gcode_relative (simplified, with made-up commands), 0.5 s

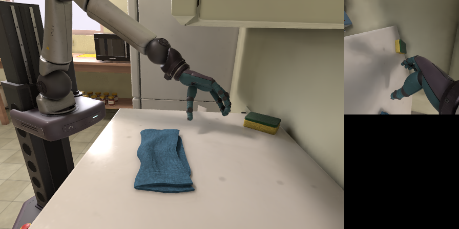R 648 74 902, 42 -42 -80, 80 59 11, 90, tips 15 -5 124, 21 100 126, 4 99 125, -13 100 122, -27 97 106. Camera 814 -469 1135, -42 82 -39, 88 47 3

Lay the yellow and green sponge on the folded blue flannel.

G91 G1 X16.4 Y16.4 Z0.1 A-0.9 B-3.7 C6.0 S96.0
M100 (index) 0.1 1.3 -0.8
M100 (little) -1.4 1.3 -1.1
